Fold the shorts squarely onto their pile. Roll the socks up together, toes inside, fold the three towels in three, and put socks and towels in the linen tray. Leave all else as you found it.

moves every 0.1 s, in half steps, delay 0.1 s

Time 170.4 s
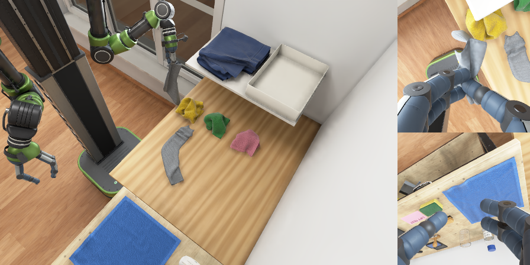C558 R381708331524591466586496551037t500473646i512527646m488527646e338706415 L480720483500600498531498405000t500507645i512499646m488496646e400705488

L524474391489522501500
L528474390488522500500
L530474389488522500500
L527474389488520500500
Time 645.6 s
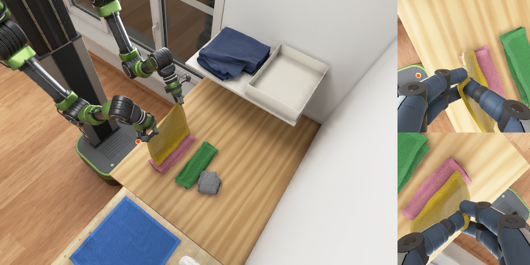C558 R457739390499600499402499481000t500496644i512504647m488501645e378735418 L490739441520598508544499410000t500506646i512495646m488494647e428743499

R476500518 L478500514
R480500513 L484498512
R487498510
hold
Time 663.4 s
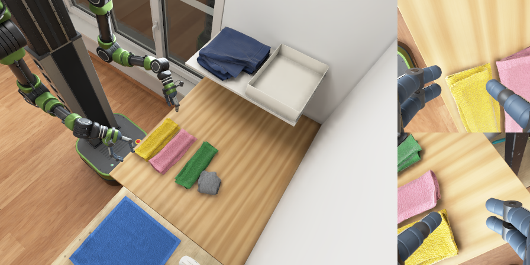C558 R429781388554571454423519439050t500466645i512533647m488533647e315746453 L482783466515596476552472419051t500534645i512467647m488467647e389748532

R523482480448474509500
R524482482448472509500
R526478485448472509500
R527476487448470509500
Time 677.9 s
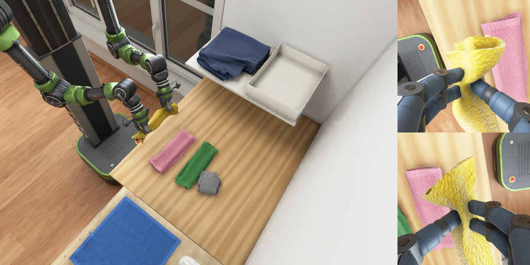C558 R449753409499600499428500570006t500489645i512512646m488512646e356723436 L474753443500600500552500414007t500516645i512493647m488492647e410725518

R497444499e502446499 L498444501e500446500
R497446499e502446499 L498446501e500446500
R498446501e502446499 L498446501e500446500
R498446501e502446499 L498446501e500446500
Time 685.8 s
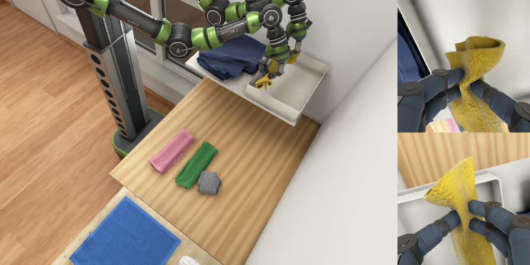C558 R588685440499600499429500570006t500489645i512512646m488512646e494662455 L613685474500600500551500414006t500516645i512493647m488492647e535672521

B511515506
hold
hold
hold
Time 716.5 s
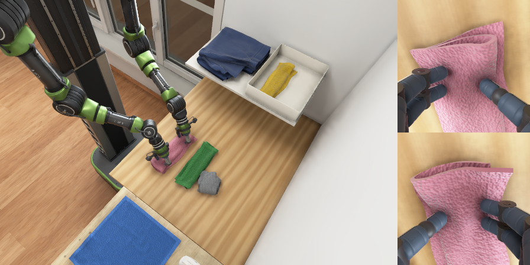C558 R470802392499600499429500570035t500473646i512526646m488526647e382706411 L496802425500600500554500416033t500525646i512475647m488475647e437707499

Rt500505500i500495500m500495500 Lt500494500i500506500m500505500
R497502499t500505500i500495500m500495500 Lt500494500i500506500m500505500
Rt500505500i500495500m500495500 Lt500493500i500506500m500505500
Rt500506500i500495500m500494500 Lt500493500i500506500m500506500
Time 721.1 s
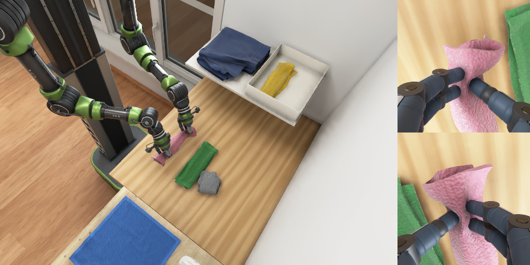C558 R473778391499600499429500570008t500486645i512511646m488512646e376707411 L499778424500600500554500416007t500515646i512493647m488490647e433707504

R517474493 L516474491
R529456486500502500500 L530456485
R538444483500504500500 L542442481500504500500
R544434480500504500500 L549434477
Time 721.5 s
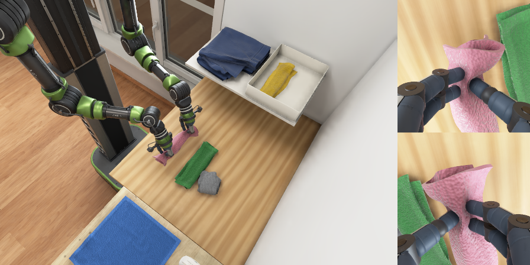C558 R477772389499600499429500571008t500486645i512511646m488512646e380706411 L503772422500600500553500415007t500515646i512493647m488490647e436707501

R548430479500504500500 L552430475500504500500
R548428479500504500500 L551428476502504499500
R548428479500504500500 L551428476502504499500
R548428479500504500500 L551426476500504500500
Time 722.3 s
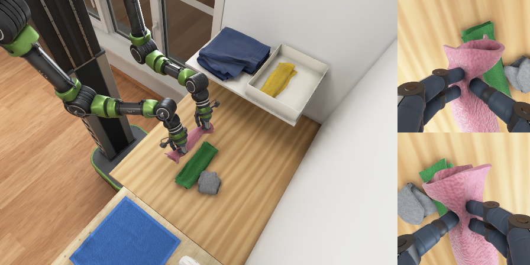C558 R494749382500600499433500574008t500486645i512511646m488511646e397703408 L521749414500600500549500413007t500515646i512493647m488490647e450706487

R548428479500504500500 L552426475499504498500
R548428479500504500500 L551428476499504498500
R545428479500504500500 L551428476500504500500
R545428479500506500500 L550428474500504500500
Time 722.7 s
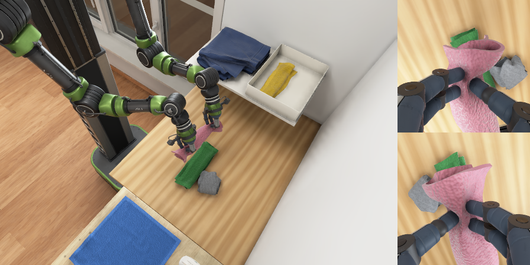C558 R503736378499600499435500576008t500486645i512511646m488511646e407698406 L532735409500600500547500412007t500515646i512493647m488490647e458704480

R545428479 L551426476500504500500
R547428478500504500500 L551428476500504500500
R547428478500504500500 L551426476500506500500
R548428479499504498500 L550428474
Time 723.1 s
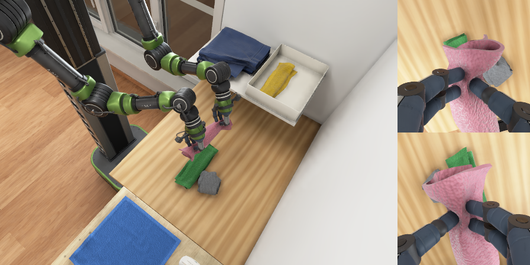C558 R511725374499600499436500577008t500486645i512511646m488511646e418693403 L539725405500600500545500411007t500515646i512493647m488490647e468699473

R546428480499504498500 L550426474500504500500
R545428479499504498500 L550428474500504500500
R545428479500504500500 L551426476
R547426478500504500500 L551428476499504498500
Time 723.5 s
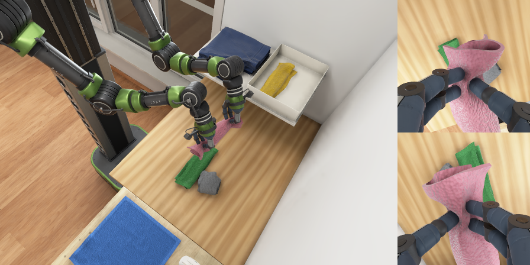C558 R519714371500600499438500578008t500486645i512511646m488511646e427685401 L548713401500600500543500410006t500515646i512493647m488491647e479693466

R547426478500504500500 L550426474499504498500
R547426478500504500500 L548428475
R545428479500504500500 L548426475500504500500
R545428479499504498500 L550426474500506500500
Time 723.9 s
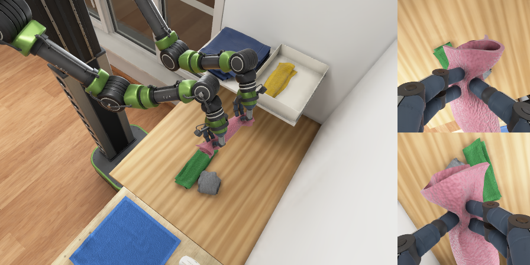C558 R528702367499600499440500580007t500486645i512511646m488511646e437675398 L557701397500600500541500409006t500515646i512493647m488491647e488685460

R545428479499504498500 L550426474
R545428479499504498500 L550426474499504498500
R544428480500504500500 L549428477499504498500
R536438482500504500500 L539438480
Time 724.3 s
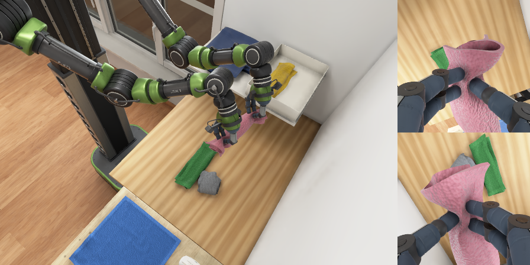C558 R536690364499600499442500581007t500486645i512511646m488511646e446664396 L567690393500600500539500408006t500515646i512493647m488491647e497674454

R529450486 L530452485
R516470491499502498500 L516470491500502500500
hold
hold
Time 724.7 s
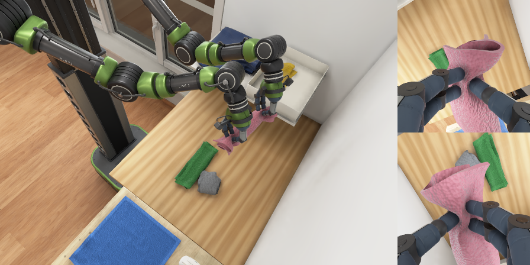C558 R541684362499600499443500582007t500486645i512511646m488511646e450657395 L571684391500600500538500407006t500515646i512493647m488491647e502668452

hold
R496496500
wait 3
R493498500 L495498499
hold
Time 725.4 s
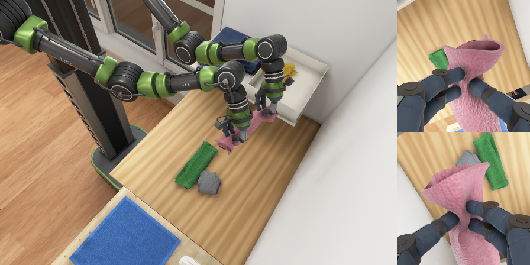C558 R541684362500600499443501582007t500486645i512511646m488511646e450657395 L571684391500600500538500407006t500515646i512493647m488491647e502668452

hold
hold
hold
B500502501
B500509504
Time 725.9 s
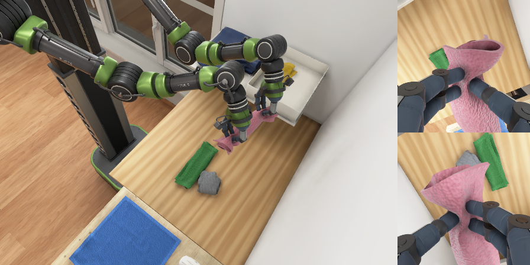C558 R540684362500600499443501582007t500486645i512511646m488511646e450657395 L571684391500600500538500407006t500515646i512493647m488491647e502668452

B501520508
B502530512
B502539515
B502546518
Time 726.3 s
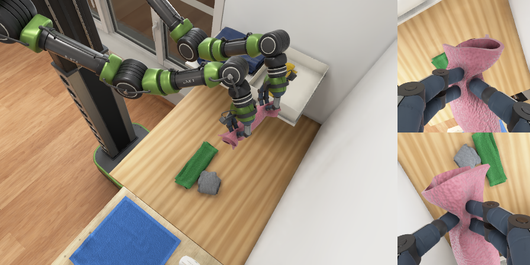C558 R549684372500600499440501580007t500486645i512511646m488511646e461657406 L578683401501600500540500408006t500515646i512493647m488491647e510668465

B502551520
B502554522
B502556522
B502555522
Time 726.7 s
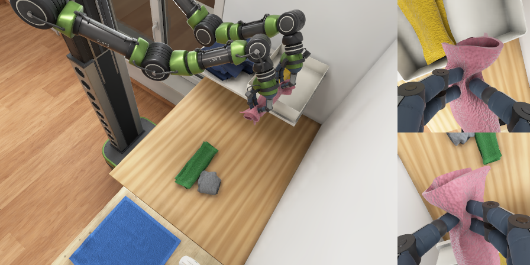C558 R571684401500600499435501576007t500486645i512511646m488511646e480657428 L599684433500600500546500411006t500515646i512493647m488491647e526668490

B502552521
B502547520
B501542517
B501534514
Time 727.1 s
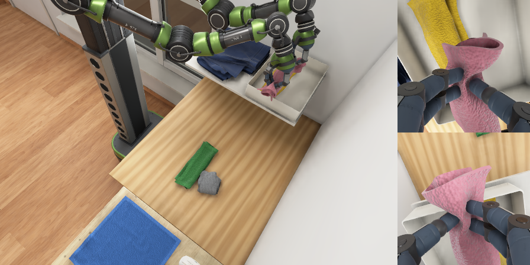C558 R590684430500600499431501572007t500486645i512511646m488511646e497657450 L616684463500600499551500414006t500515645i512493647m488491647e538668514

L492496495502500499500t500488496 B501525510
B501514506
hold
R490498491502500499500
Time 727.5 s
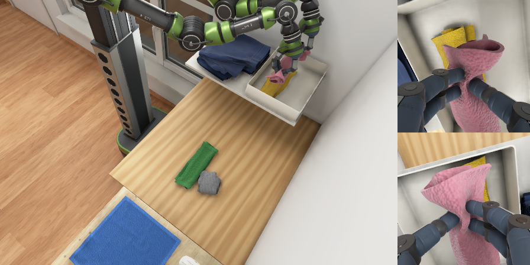C558 R597684442500600498429501570007t500487645i512511646m488511646e502657457 L622684476500600500554500416006t500515646i512493647m488491647e542668522

hold
hold
R501498508
hold
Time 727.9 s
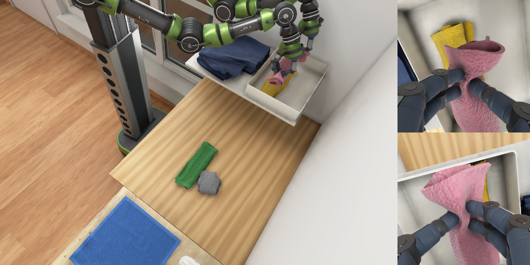C558 R596684440500600500429500570007t500487645i512511646m488511646e502657457 L621683473500600501553500415006t500515646i512493647m488491647e542668522

hold
hold
hold
hold
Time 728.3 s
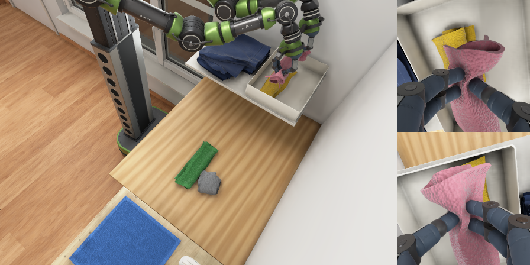C558 R597684442500600499429501570007t500487645i512511646m488511646e502657457 L622684476500600500554500416006t500515646i512493647m488491647e542668523

hold
hold
hold
R496498501
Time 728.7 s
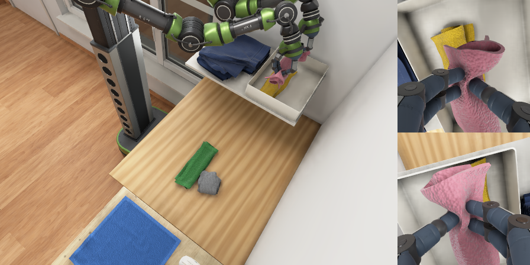C558 R596684441500600499429500570007t500487645i512511646m488511646e502657457 L621683475500600500553500415006t500515646i512493647m488491647e542668522

hold
hold
R497504497 L497502497
R499510498 L499508498
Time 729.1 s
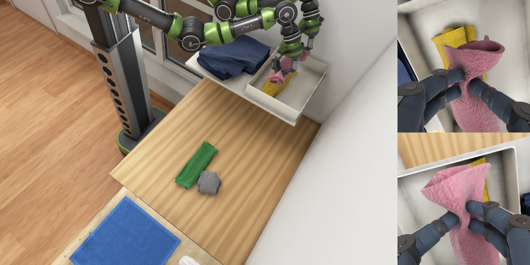C558 R597684441500600499429501570007t500487645i512511646m488511646e502657457 L622684475500600500554500416006t500515646i512493647m488491647e542668523

R504518501 L504518501
R508524504 L508526504
R510530503 L510530505
R510530503 L508532506
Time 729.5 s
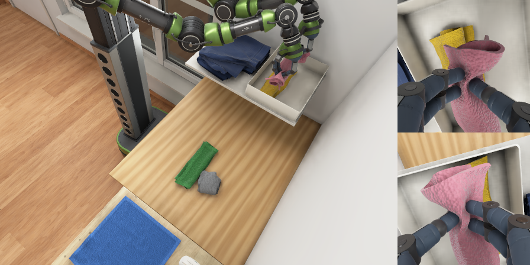C558 R598687441500600499429500570007t500487645i512511646m488511646e502656457 L623687475500600500553500415006t500515646i512493647m488491647e542669523

R507532502 L508530504
R504532501 L505532502
R500534500 L503532501
R498534501 L500534500499498498500
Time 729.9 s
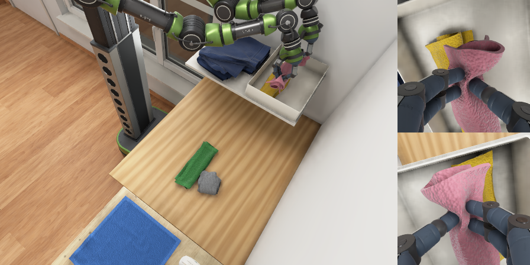C558 R600693442500600499429500570007t500487645i512511646m488511646e502656457 L625693476500600500553500415006t500515646i512493647m488491647e542670524

R497534499 L498534501
R497534499 L496534499
R496534499 L496534499
R496534499 L496534499
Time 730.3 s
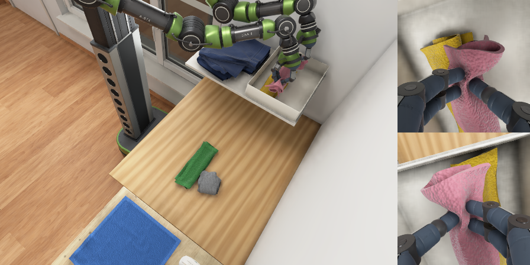C558 R600699442500600499429500570007t500487645i512511646m488511646e502657457 L625699476500600500554500416006t500515646i512493647m488491647e540672525

R495534498 L496534499
R493534498 L496534499
R492534501 L494532502
R489532504 L491530503
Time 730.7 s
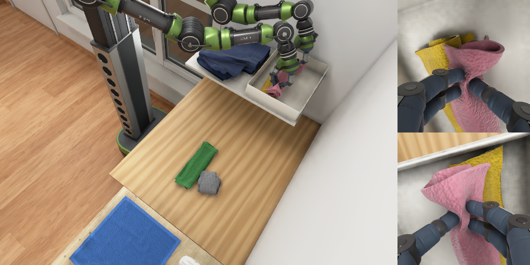C558 R600705442500600499429500570007t500487645i512511646m488511646e501659457 L625705476500600500554500416006t500515646i512493647m488491647e539674525

R482526509 L484526510
R477520512 L478520514500500500500
R472514516 L471514519
R469508520 L469508520
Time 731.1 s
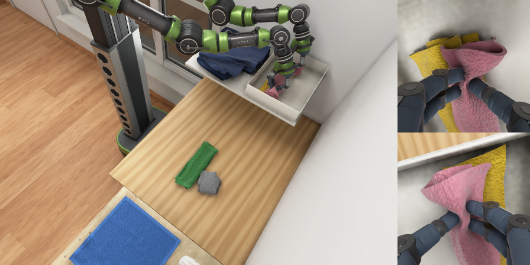C558 R598710444500600499429501570007t500487645i512511646m488511646e498663458 L623710478500600500554500416006t500515646i512493647m488491647e536678527

R470504517500498500500 L473504518
R475502513 L478502514
L486500507
R491500503
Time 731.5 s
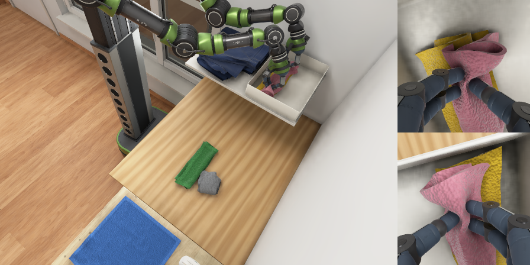C558 R594711446500600499428501570007t500487645i512511646m488511646e495668459 L619711480500600500554500416006t500515646i512493647m488491647e533681529

hold
hold
hold
hold
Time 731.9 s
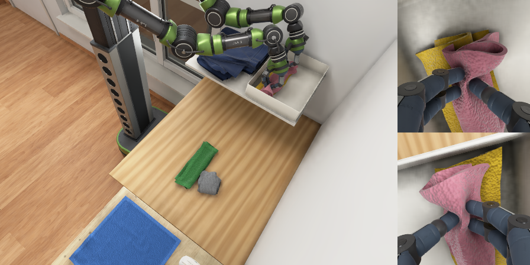C558 R594711446500600499428501570007t500487645i512511646m488511646e495668460 L619711480500600500554500416006t500515646i512493647m488491647e533681529

hold
R496494499 L496496499
R497492499 L496492499
R497488499 L496486499
R496486499 L496482499
R494484500 L494482502
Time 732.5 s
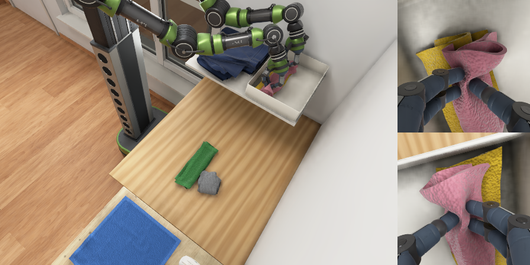C558 R594710446500600499428500570007t500487645i512511646m488511646e495668460 L619710480500600500554500416006t500515646i512493647m488491647e533681529

R492486501 L492484503
R487490505 L489488506
R486496507 L486494507
R486500507 L486496507
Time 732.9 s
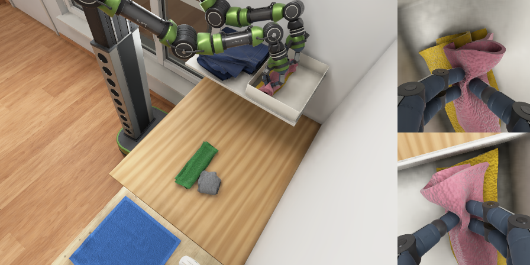C558 R593708447500600499428501570007t500487645i512511646m488511646e494669460 L618708481500600500554500416006t500515646i512493647m488491647e533681529

R487500507 L487498507
hold
hold
hold
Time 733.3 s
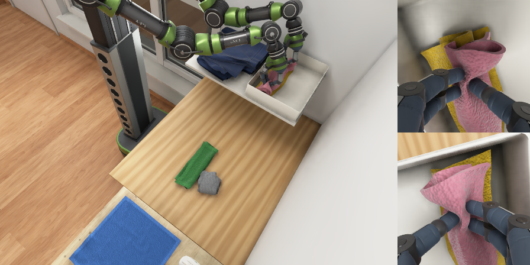C558 R592709448500600499428501570007t500487645i512511646m488511646e494670460 L617708482500600500554500416006t500515646i512493647m488491647e532682530

hold
hold
R496490499 L496490499
R496482499 L496482499
R497468497 L497472497
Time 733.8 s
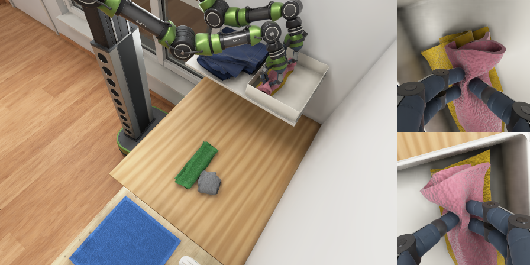C558 R592708448500600499428501570007t500487645i512511646m488511646e494670460 L617707482500600500554500416006t500515646i512493647m488491647e532682530

R499460496 L498464494
R502454493 L501458491
R505452490 L504456488
R509456484 L509458484
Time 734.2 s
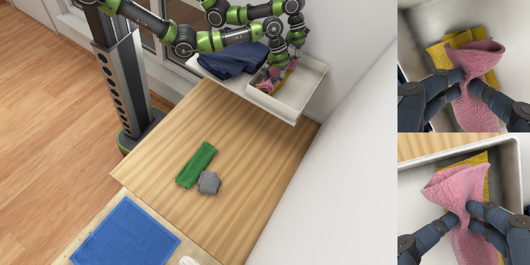C558 R592701447500600499428501570007t500487645i512511646m488511646e495667460 L617701481500600500554500416006t500515646i512493647m488491647e535679528

R513460478 L513460478
R517464475 L517464475
R518468472 L518466474
R517474475 L517474477
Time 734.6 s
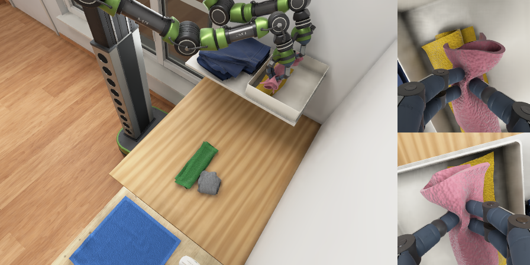C558 R596695444500600499428500570007t500487645i512511646m488511646e499662458 L621695477500600500554500416006t500515646i512493647m488491647e539674525

R512480481 L513480483
R506486487 L507486489
R500492494
hold
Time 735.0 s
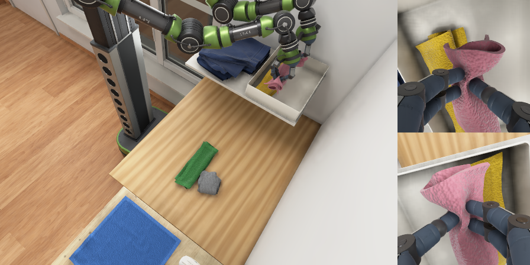C558 R598693441500600499428500570007t500487645i512511646m488511646e501659457 L623692475500600500554500416006t500515646i512493647m488491647e541671524

hold
hold
hold
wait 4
B501500500
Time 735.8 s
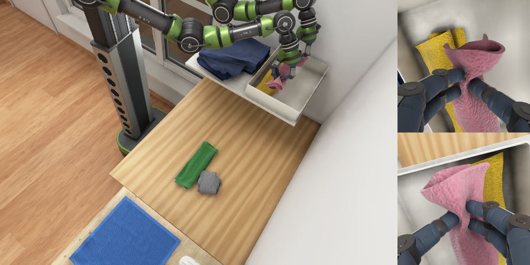C558 R598693441500600499428501570007t500487645i512511646m488511646e501659457 L623692475500600500554500416006t500515646i512493647m488491647e541671524

B507499500
B518498500
B528497500
B533496500
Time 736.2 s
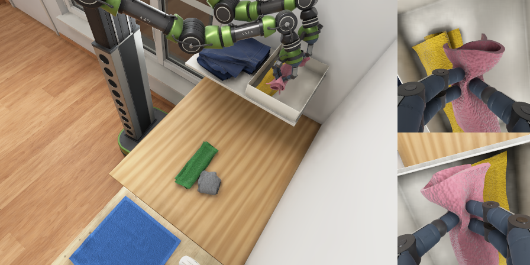C558 R602692438500600499428501570007t500487645i512511646m488511646e507658453 L627691472501600500554499416006t500515646i512493647m488491647e547671520

B534496500
B530497500
B522498500
B510499500
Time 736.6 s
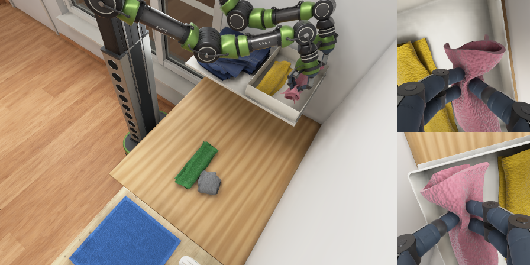C558 R616694428499600500428500570007t500487645i512511646m488511646e517659445 L641694462500600500554501416006t500515646i512493647m488491647e557671512

hold
hold
hold
hold
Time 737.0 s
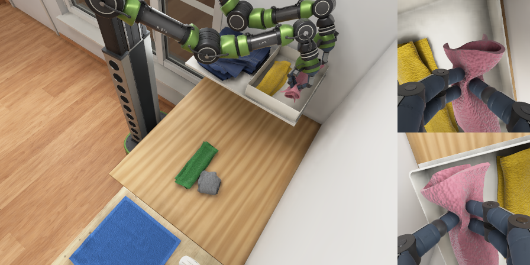C558 R613692430500600499428501570007t500487645i512511646m488511646e517659445 L638691464501600500554499416006t500515646i512493647m488491647e557672512

hold
hold
hold
hold
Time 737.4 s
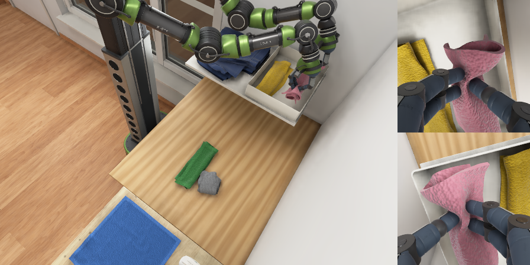C558 R615693428500600499428500570007t500487645i512511646m488511646e517658445 L640693462500600500554500416006t500515646i512493647m488491647e557671512

hold
hold
hold
hold
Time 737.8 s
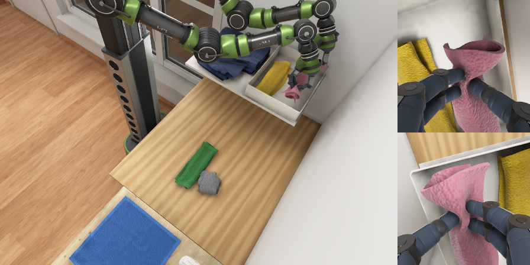C558 R614692429500600499428501570007t500487645i512511646m488511646e517659445 L639692463500600500554500416006t500515646i512493647m488491647e557671512

R499500496
hold
hold
hold
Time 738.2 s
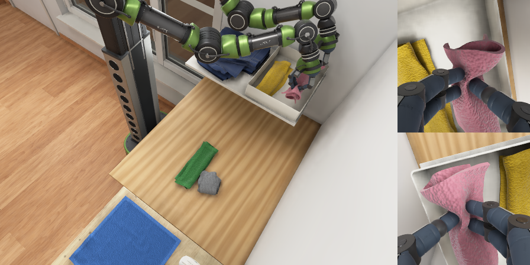C558 R615693429500600499428500570007t500487645i512511646m488511646e517659445 L640692463500600500554500416006t500515646i512493647m488491647e557671512

R494502502 L494502502
R498508501 L499508503
R503518501 L503518501
R506524500 L504524501
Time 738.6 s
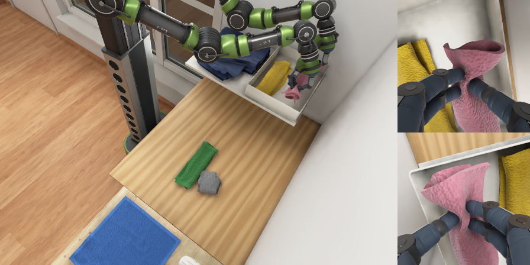C558 R615694429500600499428501570007t500487645i512511646m488511646e517658445 L639694463500600500554500416006t500515646i512493647m488491647e557671512

R506530500 L504530501
R506530500 L505530502
R504532501 L503530501
R503532501 L503530501
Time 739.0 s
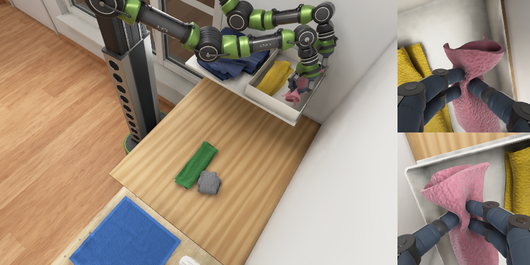C558 R617700429500600499428500570007t500487645i512511646m488511646e518657445 L641699464500600500554500416006t500515646i512493647m488491647e557672513

R502532499 L500532500
R501530497 L501532497
R501530496 L501532496
R498530494 L501532496
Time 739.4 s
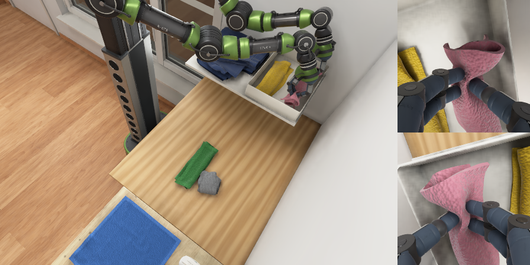C558 R618705429500600499428500570007t500487645i512511646m488511646e518657445 L642705463500600500554500416006t500515646i512493647m488491647e556673513

R496532495 L499532496
R495532498 L497532499
R494532500 L494530500
R491530503 L492528503
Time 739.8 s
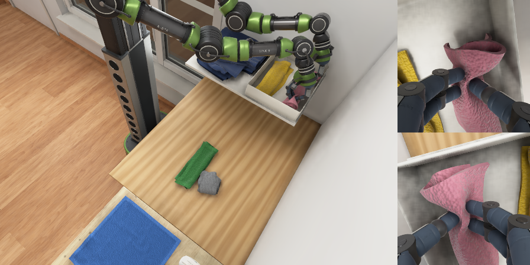C558 R618711429500600499428500570007t500487645i512511646m488511646e518657445 L642711463500600500554500416006t500515646i512493647m488491647e555674513

R484524508 L486524507
R477518512 L479518514
R475510513 L476510515
R479504512 L479502512
